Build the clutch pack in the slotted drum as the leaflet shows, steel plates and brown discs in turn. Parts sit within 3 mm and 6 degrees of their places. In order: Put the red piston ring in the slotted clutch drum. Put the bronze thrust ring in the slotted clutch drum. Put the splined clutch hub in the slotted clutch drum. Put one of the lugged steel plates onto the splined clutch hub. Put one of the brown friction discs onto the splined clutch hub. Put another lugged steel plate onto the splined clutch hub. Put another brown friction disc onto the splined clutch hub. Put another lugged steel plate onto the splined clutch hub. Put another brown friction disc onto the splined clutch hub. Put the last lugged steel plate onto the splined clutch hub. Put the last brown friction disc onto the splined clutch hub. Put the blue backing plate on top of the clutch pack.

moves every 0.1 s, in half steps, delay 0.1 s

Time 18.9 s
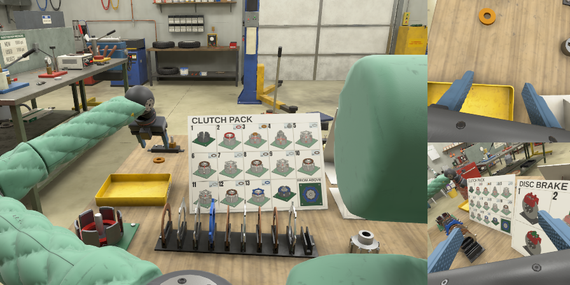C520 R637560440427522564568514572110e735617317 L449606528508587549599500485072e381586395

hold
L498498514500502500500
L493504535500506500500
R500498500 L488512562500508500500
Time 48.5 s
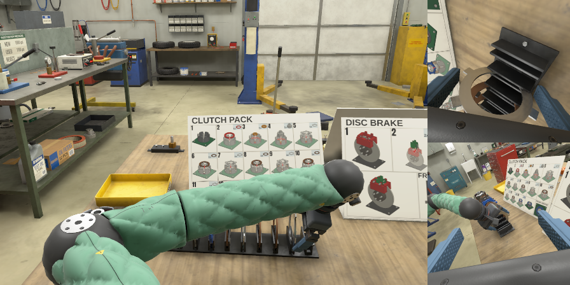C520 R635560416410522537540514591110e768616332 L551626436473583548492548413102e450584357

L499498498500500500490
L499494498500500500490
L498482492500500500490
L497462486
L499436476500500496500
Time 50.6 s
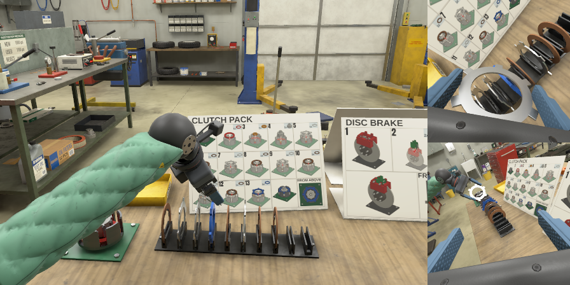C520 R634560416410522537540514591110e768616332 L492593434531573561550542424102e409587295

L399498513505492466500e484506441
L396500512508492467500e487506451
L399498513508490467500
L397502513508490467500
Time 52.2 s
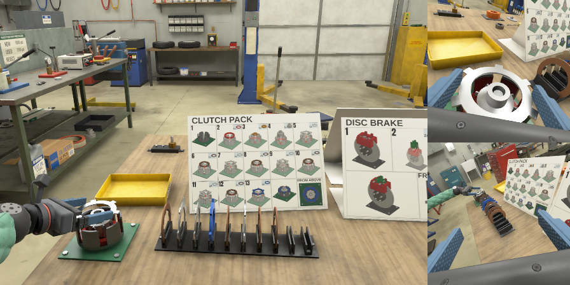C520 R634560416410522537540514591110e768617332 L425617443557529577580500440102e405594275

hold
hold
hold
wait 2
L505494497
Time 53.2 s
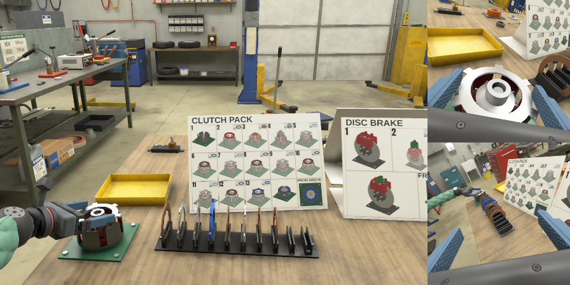C520 R634560416410522537540514591110e768617332 L426618444556529577581500441102e405594275

hold
L503498496
L501502497502500499500
L501504497
L503504496501500497510
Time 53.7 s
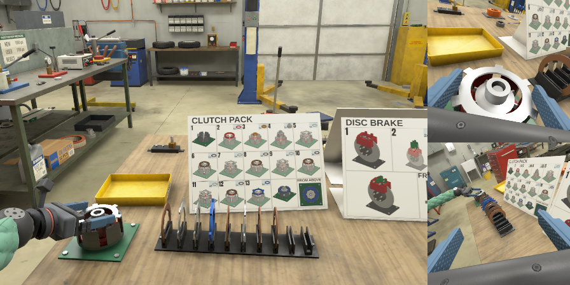C520 R634560416410522537540514591110e768617332 L426619443556529577581500441102e405594274

hold
hold
hold
hold
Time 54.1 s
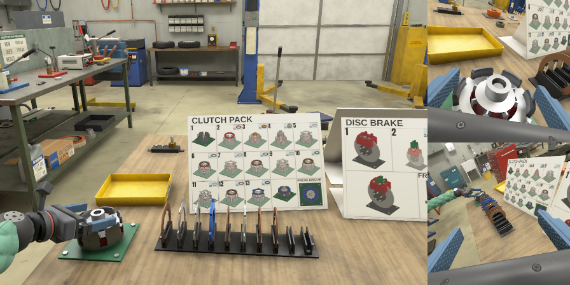C520 R634560416410522537540514591110e768617332 L426619443557528577581499441110e405594274

L500486496
L497470490
L505450484500504509500
L521440479497508521500
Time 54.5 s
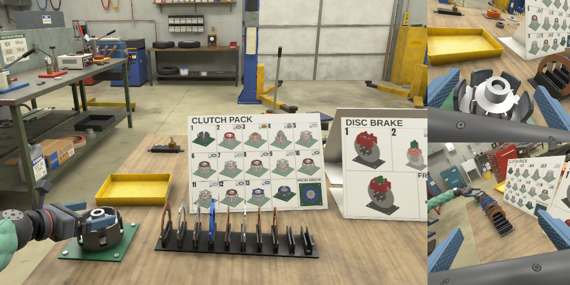C520 R634560416410522537540514591110e768617332 L426616442557528577581499441110e404593273

L550444479493510530500
L580458482491510536500e500484513
L603474487491512536500
L608482488491512536500
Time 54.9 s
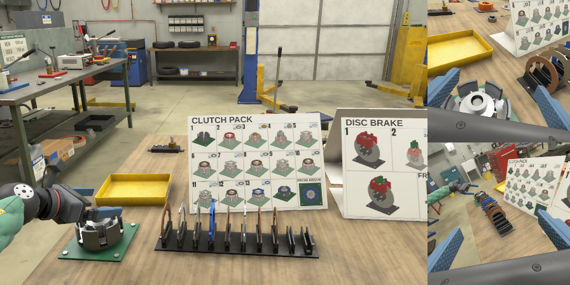C520 R635560416410522537540514591110e768616332 L438607439554544572575514435110e404589273

L613490488491512536500
L611490489492512538500
L613492488492512538500
L614494490491512536500
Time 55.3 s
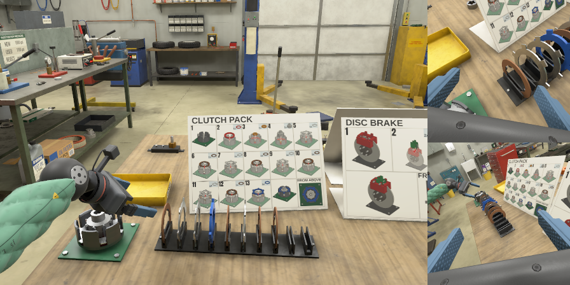C520 R634560416410522537540514591110e768616332 L460605437546561564563528428110e406589281

L615494489489512537500
L613498488490512538500e522502583
L613498488492512538500e528498591
L608500488491512536500e533498597
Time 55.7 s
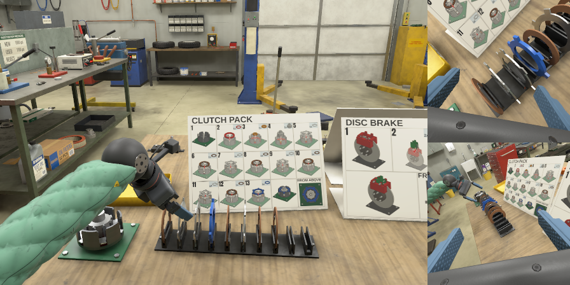C520 R634560416410522537540514591110e768616332 L484605435533576556548538421110e409589296

L608504488489512537500e539496604
L609504490490512538500
L614504490492512538500
L608508488491512536500
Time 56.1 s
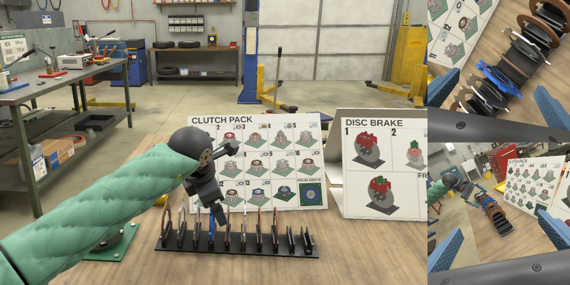C520 R634560416410522537540514591110e768616333 L506606433515586549530543415110e418588316

L608508488491512536500
L608510488490512538500e577480618
L603512491492512538500
L595516493491510536500
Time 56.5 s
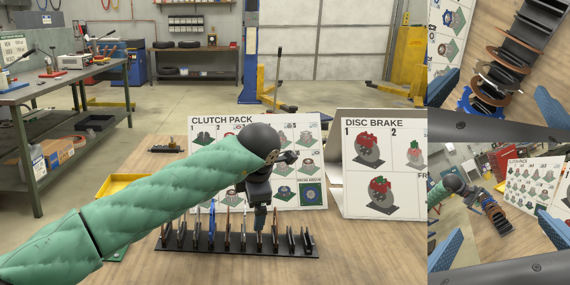C520 R635560416410522537540514591110e768616332 L528609431496590543511543410110e432584338

L576522495492510533500
L556526501493510530500
L529524504496508522500
L509520504497504513500
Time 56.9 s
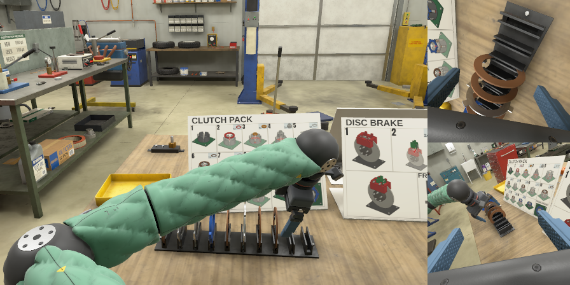C520 R635560416410522537540514591110e768616332 L543614431478589539495539408110e445582352

L499514503497502508500
hold
L500498500500500500500
L499496498
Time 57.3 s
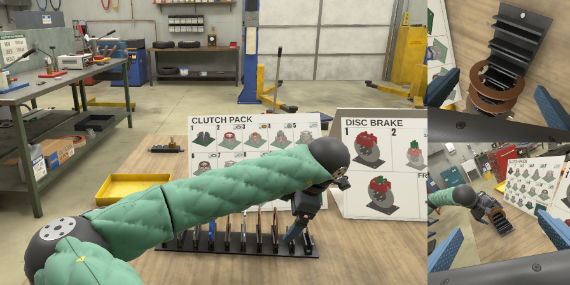C520 R635560416410522537540514591110e768616332 L544617432474589538492537408110e446582354

hold
hold
L497498499
L495500498
hold
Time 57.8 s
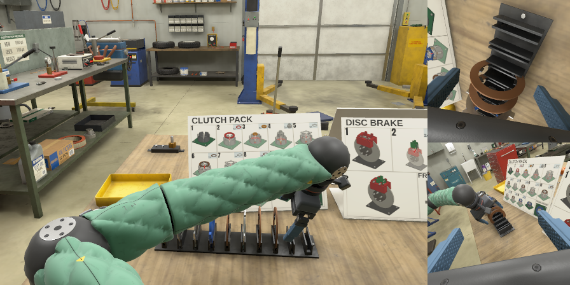C520 R635560416410522537540514591110e768616332 L543617432474589538492537408110e446583354

hold
hold
L495512503
L491528509500498500500
L487540515
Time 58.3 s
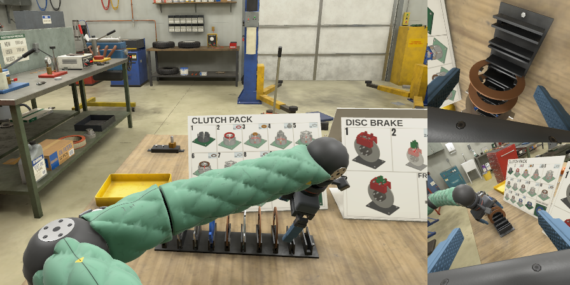C520 R635560416410522537540514591110e768616332 L543619433474589538492537408110e446584353

L486538516
L488532513
L491524509
L495512503
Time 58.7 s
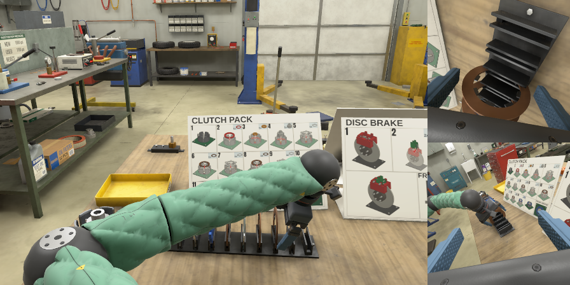C520 R635560416410522537540514591110e768616332 L541627436474589538492537407110e445587353

L496502500
hold
L499496498501500502460
L499496498501500502460
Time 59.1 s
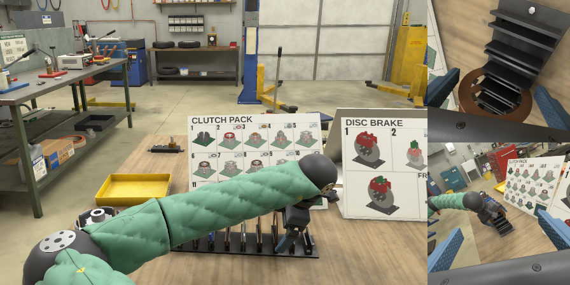C520 R635560416410522537540514591110e768616332 L540628436474589538492537408110e445588353

L499498498500500500460
L497498499500500500490
L498494496500500500490
L498480492502500499490
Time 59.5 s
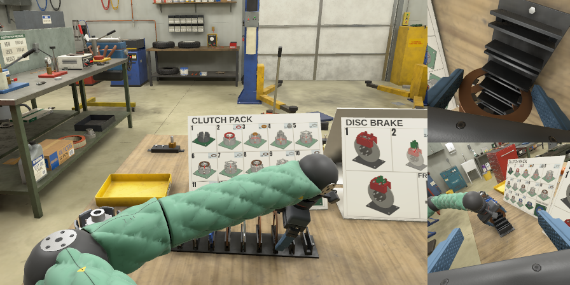C520 R635560416410522537540514591110e768616332 L540628436473589538492537408100e445587353

L497460486
Re496506506 L496432475502498495500e493474495
L495412467504494489500e487470487
L486404467510488479500e472474471
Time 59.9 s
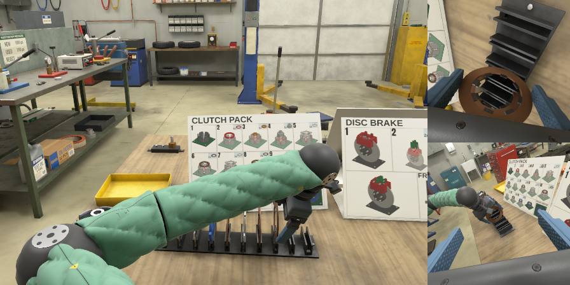C520 R635560416410522537540514591110e769616332 L540616432476589539495539408100e443582350

L473406473513484471500e462484459
L453420481513484469500e450498445
L435438490515484468500e445510434
L415458500515484468500e438520421
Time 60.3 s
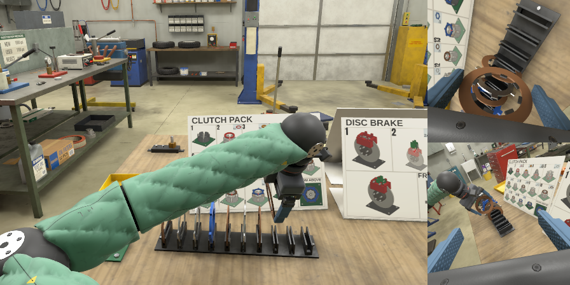C520 R635560416410522537540514591110e769616332 L531600428490588546515547413100e432580338

Re491510509 L402472509513484469500e436520413
L393482513513484469500
L391486514514482470500
L393488513514484470500
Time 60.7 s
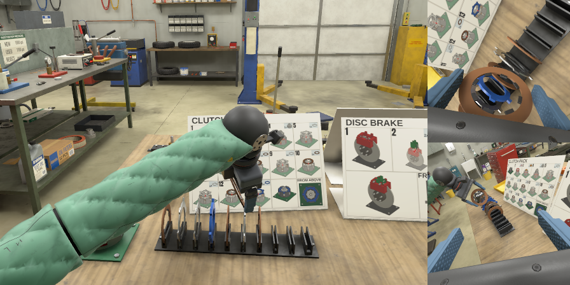C520 R635560416410522537540514591110e768616332 L510596431504584554536549421100e419584319

L393490513514484470500
L388492513516484470500
L391494514516484470500e467506416
L393496513514484470500
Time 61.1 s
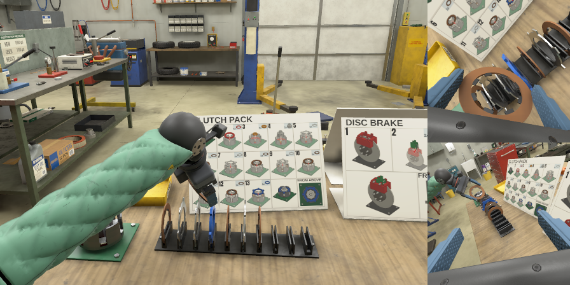C520 R634560416410522537540514591110e768616332 L487595434514576563555547431100e411587299

L391496514514484470500
L393498513514484470500
L391502514514484470500
L393504513514484470500
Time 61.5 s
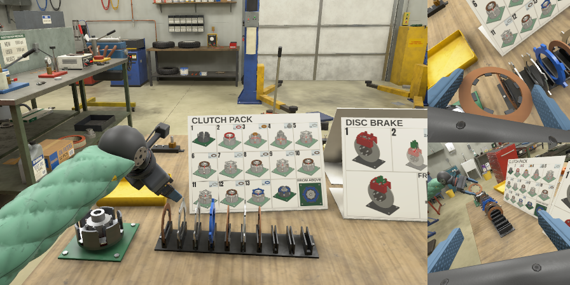C520 R634560416410522537540514591110e768616333 L464595438522566572572539442100e406587284

L391504514514482470500
L391506514514482470500
L394512515514484470500
L403524513516484470500
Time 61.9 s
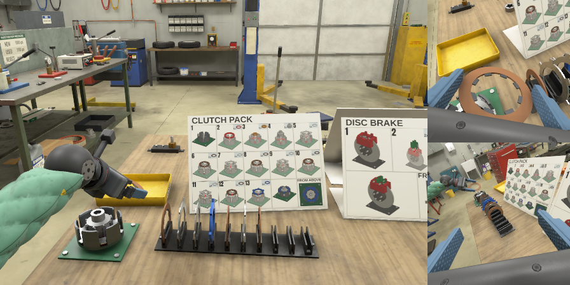C520 R634560416410522537540514591110e768617333 L441598441526553581585527455100e404588274

L420536509516482470500
L438550506516482470500
L454560507513482469500
L473562504513486473500
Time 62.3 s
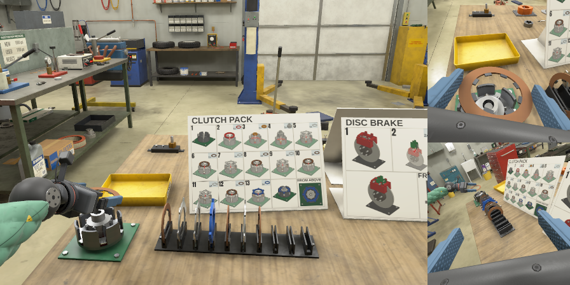C520 R634560416410522537540514591110e768617332 L427608443525538589594511469100e404588268

L487556502512488479500
L495542498508490485500
L499524498504494489500
L501510497
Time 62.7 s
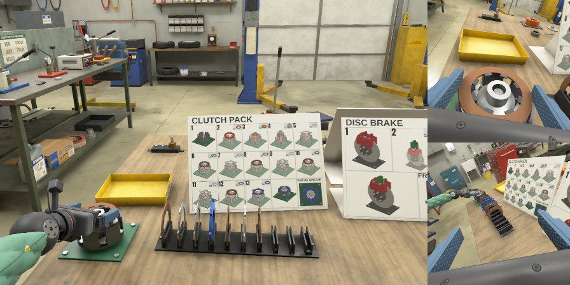C520 R634560416410522537540514591110e768617332 L425618444523530593597500476100e404589267

hold
hold
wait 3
L506494499
L507492501
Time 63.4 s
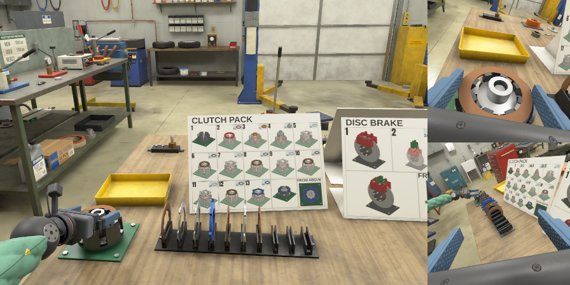C520 R634560416410522537540514591110e768617332 L425619444523530593597500476100e404589267

hold
L504494498
hold
hold
L502500499
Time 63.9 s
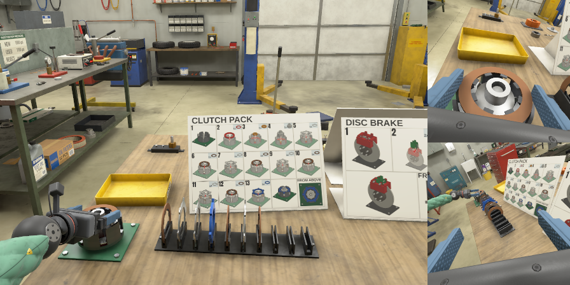C520 R634560416410522537540514591110e768617332 L426618444523530593597500476100e404590267

L504504498502498499510
L504504498
hold
hold
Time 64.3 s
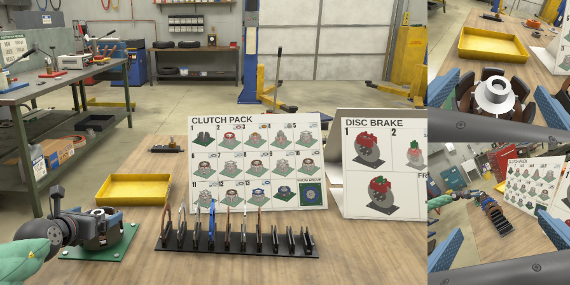C520 R634560416410522537540514591110e768617332 L426620444523529593597500476110e404590267

L501492497
L501480493
L500462487499500503500
L506438477496504513500
L516424470491510522500
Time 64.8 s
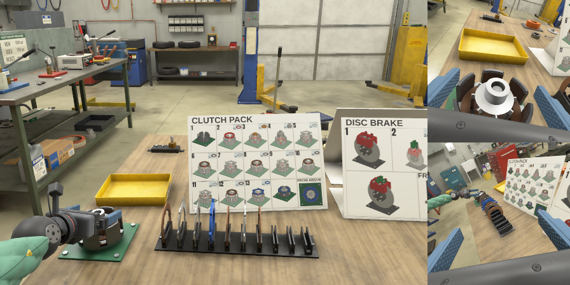C520 R634560416410522537540514591110e768617332 L426615442523530593597501476110e403588265

L531426469489514528500
L550442470488516530500
L563456475487516533500
L576466478486516534500
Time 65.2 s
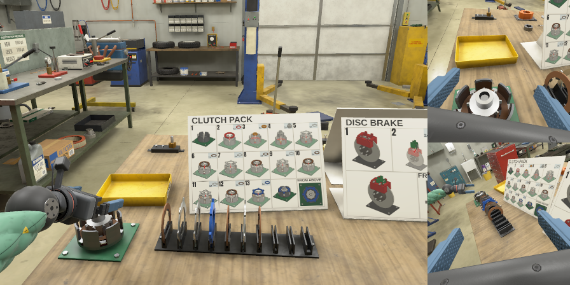C520 R635560416410522537540514591110e768617332 L433602436524542588592518466110e403586263

L589474480486516534500e501504538
L597480483487516533500e503504546
L601488483487516533500e504508554
L606496483487516531500e507512564
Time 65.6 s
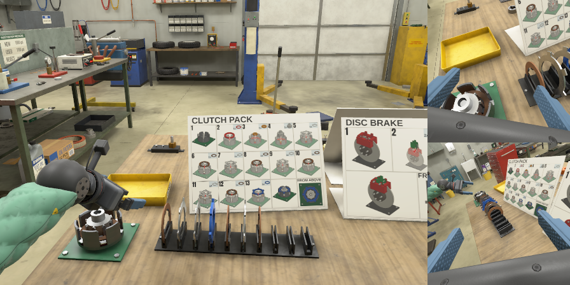C520 R634560416410522537540514591110e768616332 L451598433522555581581536454110e404586269

L609498486485516532500e510512573
L609498486486516534500e513510580
L612498487487516533500e517510588
L609500486487516531500e522508592
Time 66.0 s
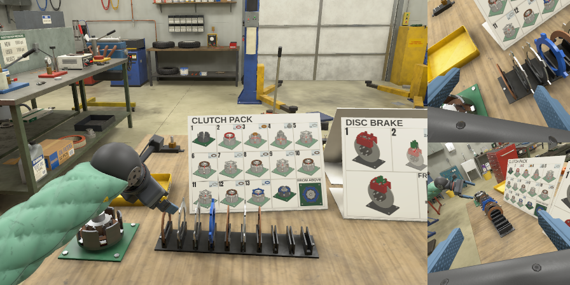C520 R634560416410522537540514591110e768616332 L473598430516567572565548441110e406587283

L611500485486516534500
L611498485486516534500
L606502487487514533500
L600502490487516531500
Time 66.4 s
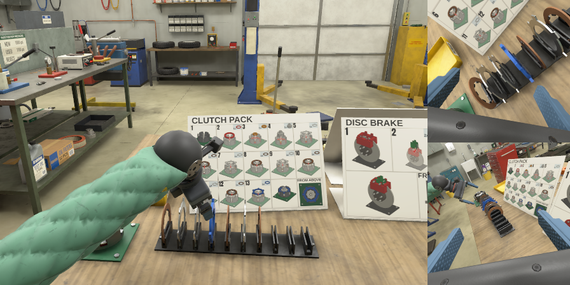C520 R634560416410522537540514591110e768616332 L495599427507576564546555430110e412588303

L595508493487516533500e547492606
L585512495487516533500
L575518498487516533500
L564526504487514531500
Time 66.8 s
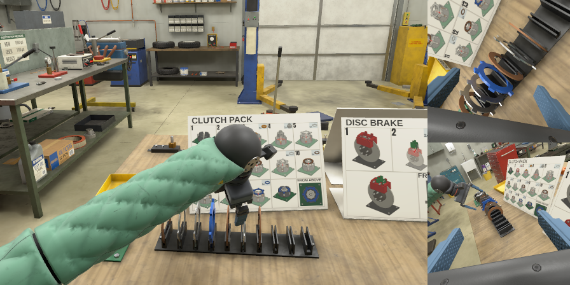C520 R635560416410522537540514591110e768616332 L514601426495582557523557421110e421587323

L550534511487514531500
L537538515487516531500
L520542517489514528500
L507540519491510522500
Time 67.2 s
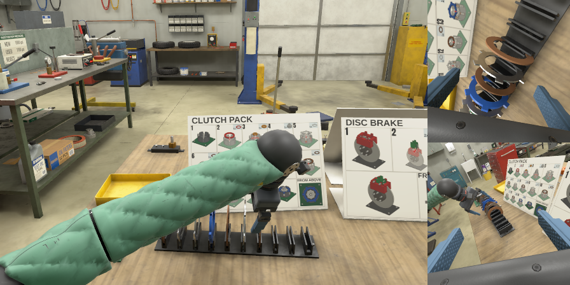C520 R635560416410522537540514591110e768616332 L524609429482584550502552414110e430587336

L496532515495506516500
L494520510496504511500
L496510504
L498502501498502501500
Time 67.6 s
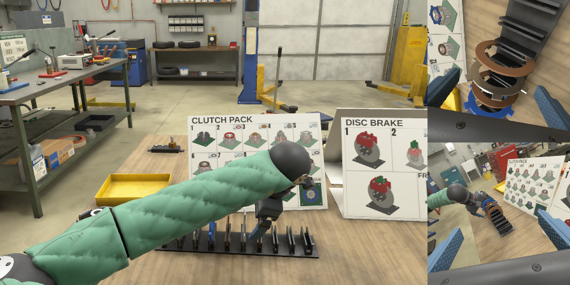C520 R635560416410522537540514591110e768616332 L523615432475584548493548412110e432587339

hold
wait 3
L499498498
L496498497
hold
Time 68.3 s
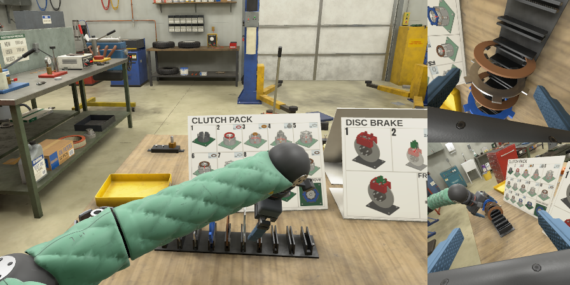C520 R635560416410522537540514591110e768616332 L523616433475584548492547412110e432588338

hold
L499498498
hold
L500502500
L501514506501498502500
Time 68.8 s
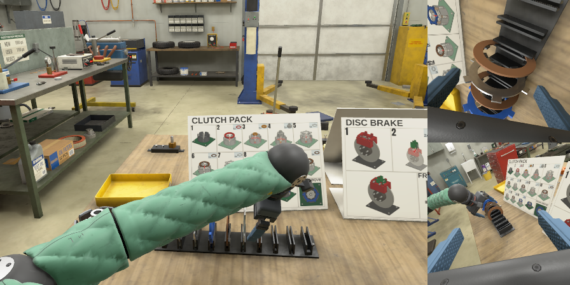C520 R635560416410522537540514591110e768616332 L523616433475584548492547412110e432588338

L498528514500498504500
L493538521
L488538521
L488530517
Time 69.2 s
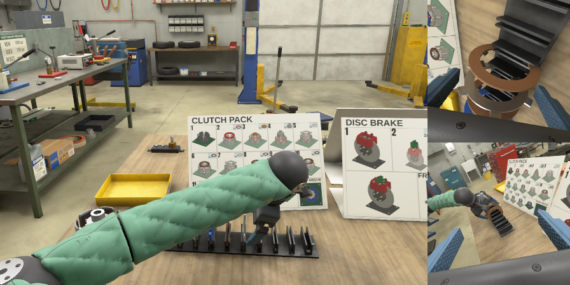C520 R635560416410522537540514591110e768616332 L522623437473584547492547412110e433591340

L491520509
hold
hold
L500496500502500499460
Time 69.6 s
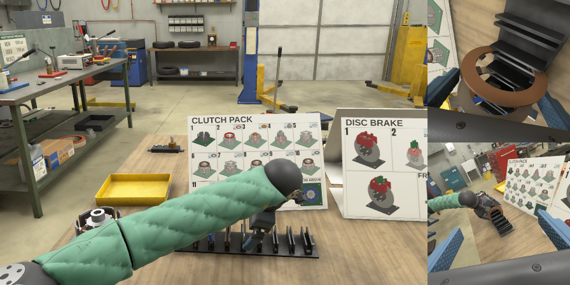C520 R635560416410522537540514591110e768616332 L521626438473584547492547412110e433592339

L500496500502500499460
L499498498500500500460
L499498498500500500490
L499496498500500500490
L499484494500500500490
